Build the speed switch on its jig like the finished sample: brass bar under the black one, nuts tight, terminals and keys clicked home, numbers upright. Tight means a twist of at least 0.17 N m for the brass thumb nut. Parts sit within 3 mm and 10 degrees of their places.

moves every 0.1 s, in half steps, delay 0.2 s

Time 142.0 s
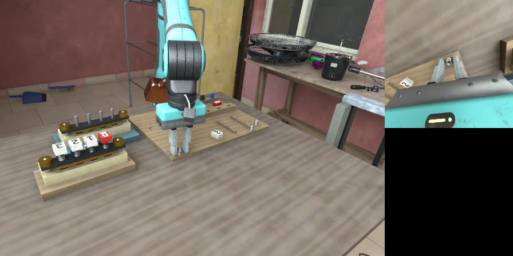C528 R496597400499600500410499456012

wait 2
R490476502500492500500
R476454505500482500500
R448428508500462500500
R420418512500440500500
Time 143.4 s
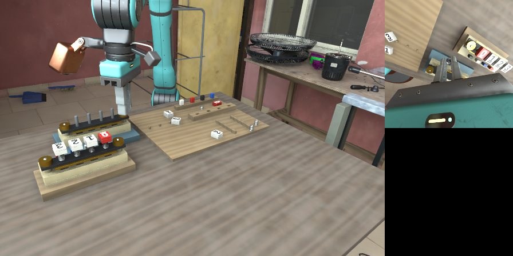C528 R459571404500600500487500401011

R394506513498420502500
R424532510498442502500
R460548507498468502500
R482544505
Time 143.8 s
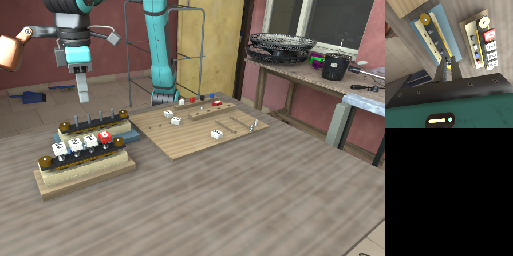C528 R435566406501600500546500411011

R496528502
hold
hold
R500496504500500500500
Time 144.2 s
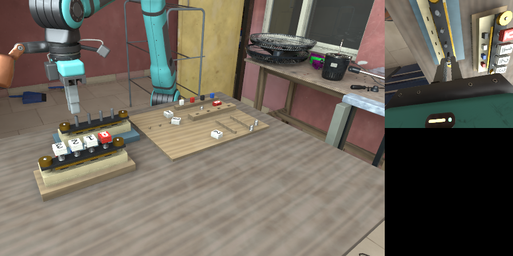C528 R430575407500600500558500419011

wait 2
R500498502
R502502502
R502506502
R500508502
R500510502
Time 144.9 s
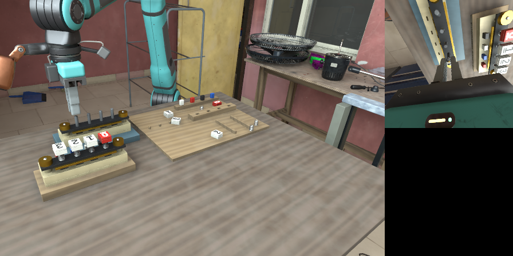C528 R430575407500600500558500419011

R498510502
R500512504
R500512504
R500510504
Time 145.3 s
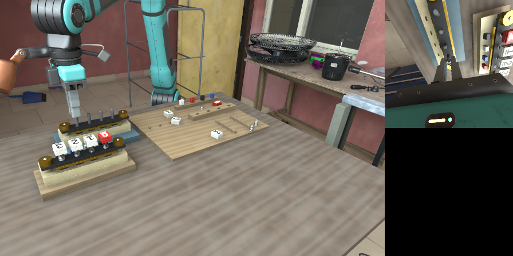C528 R430577407500600500558500419011

R500510502
R500510502
R500512502
R500510502
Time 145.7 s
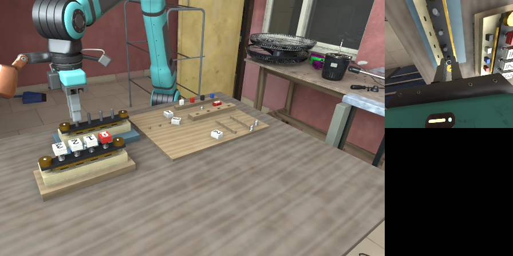C528 R430580407500600500558500419011

R500512502
R500508502
hold
hold
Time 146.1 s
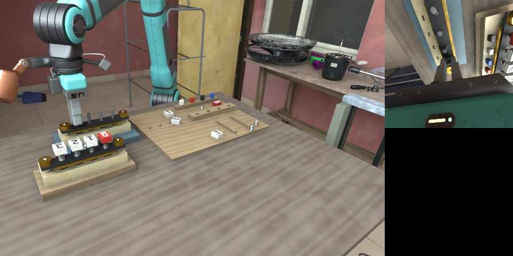C528 R430582407500600500558500419011

hold
R500496502500500500512
hold
hold
hold
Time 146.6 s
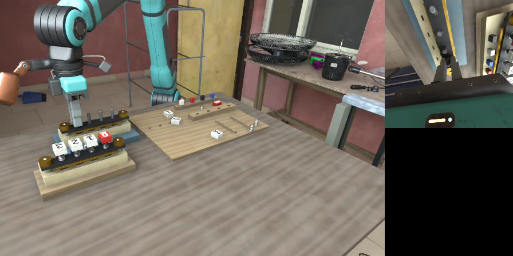C528 R430583407500600500558500419020

R502486506500502500500
R508464510500504500500
R529444525500514500500
R557432546500528500500
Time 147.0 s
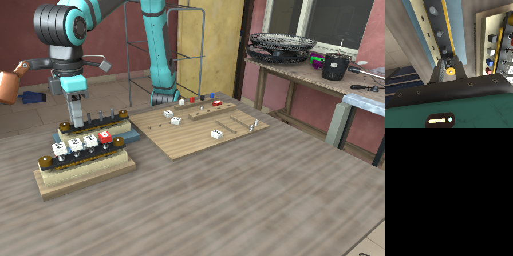C528 R431582407500600500558500418023

R588440569500540500500
R611452585500550500500
R623472592500556500500
R627486596500558500500
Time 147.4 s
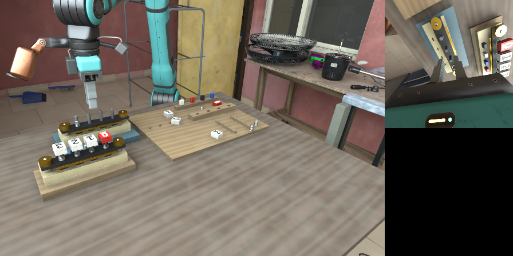C528 R442572415500600500542500409023

R629498598500558500500
R629506598500558498500
R629512596500558498500
R627518596500558498500
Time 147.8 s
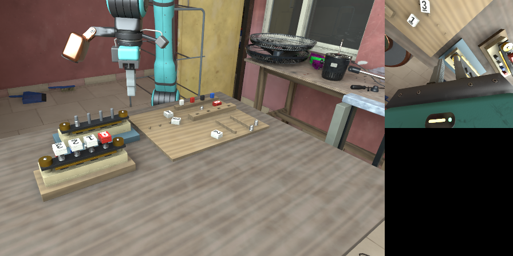C528 R464570432499600500507500400023

R627526596500558498500
R625532596500558498500
R621538592502556498500
R615544587502552498500
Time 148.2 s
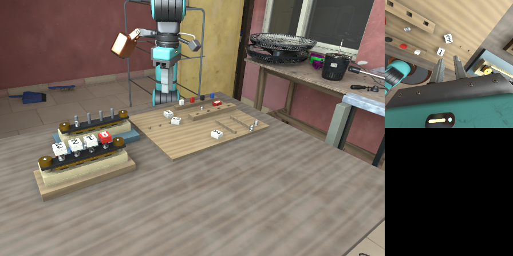C528 R487574449499600499471499404023

R598550575502544498500
R580554560500534498500
R553552540500524500500
R531548523
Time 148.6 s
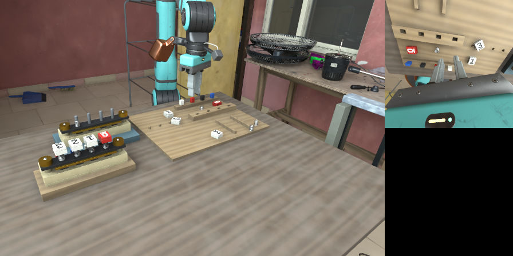C528 R506582464500600499443499418023

R512536512
R502518504500500498500
hold
hold
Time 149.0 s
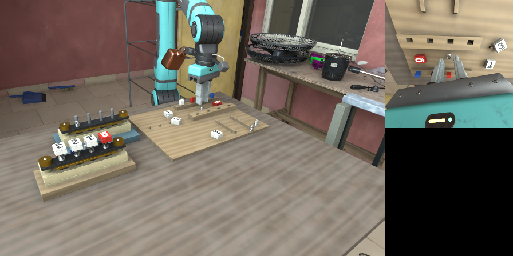C528 R512590468499600500437499423023

R500498502
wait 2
R500512502
R500524502
R500532502
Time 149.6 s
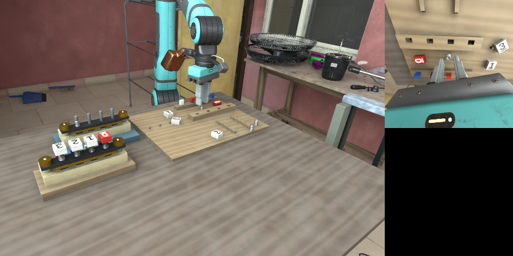C528 R512591468500600499437500423023

R500526502
hold
R500506502
hold
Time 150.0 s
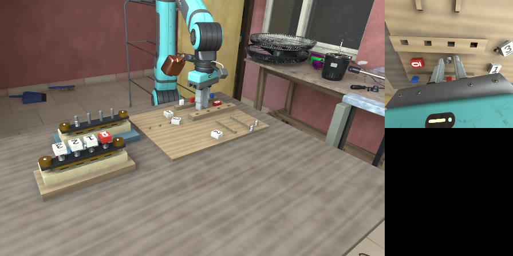C528 R512596468500600500437500423023

hold
hold
R498496502500500500486
hold
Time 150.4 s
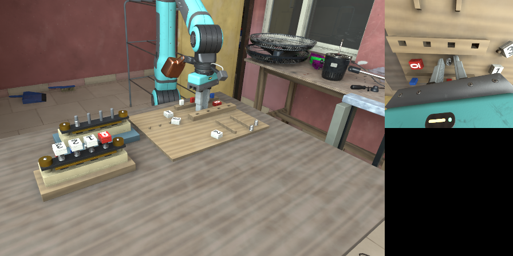C528 R512597468500600500437500423023

hold
R500498502
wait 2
R492478496
R480458487
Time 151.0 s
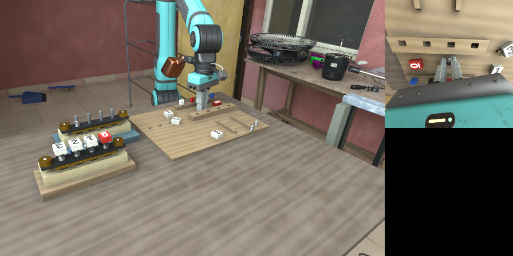C528 R512597468500600500437500423012

R453438469
R430432452
R408430435
R396432423
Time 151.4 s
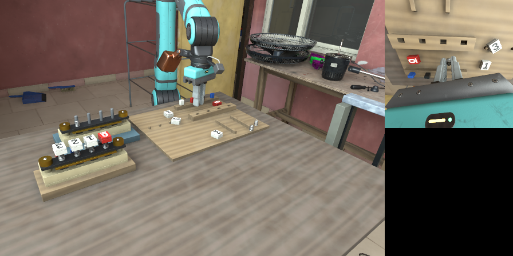C528 R507589464500600500437500423012

R387438417
R385444415
R383448416
R381452416
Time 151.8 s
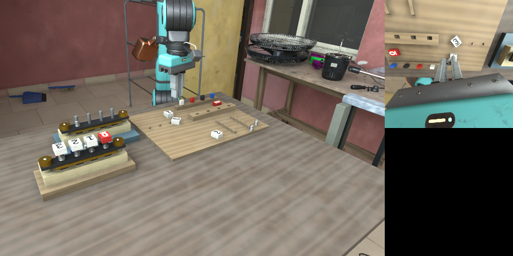C528 R489578450500600500437500423012

R379456414
R379462412
R379468412
R379474412
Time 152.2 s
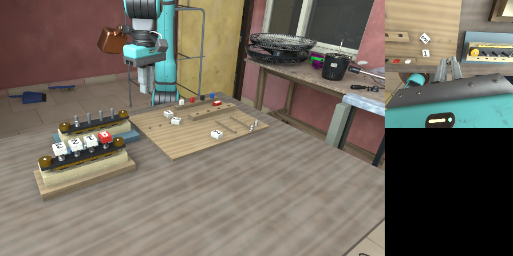C528 R468570435500600500437500423012

R383484416
R392496423
R416520441
R441538460
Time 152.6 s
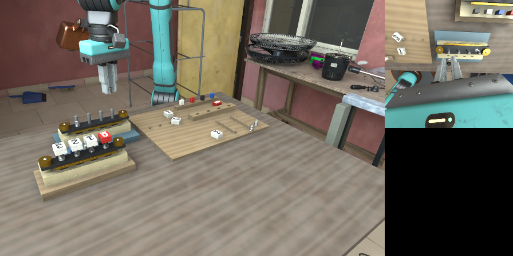C528 R446566419500600500437500423012

R471548479
R488542492
R498524500
hold
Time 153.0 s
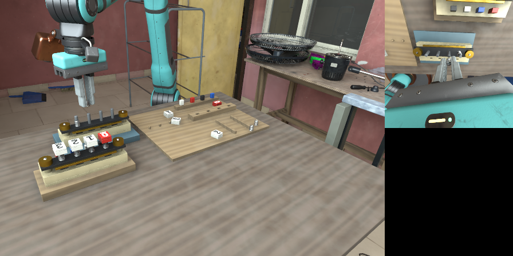C528 R436573411500600500437500423012

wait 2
R502498502
R502500502
R502504502
R500508502
